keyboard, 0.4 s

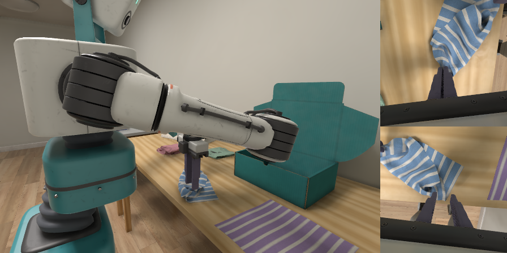R 5 336 640, -2 100 3, 49 4 -87, 36. L 5 352 845, 0 100 0, -77 0 -64, 2. Base. Camera 405, 0 20 98, 100 0 0

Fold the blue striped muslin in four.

R> d20 r2 s5 q14 l1 z6 L> r1 w2 q3 z3
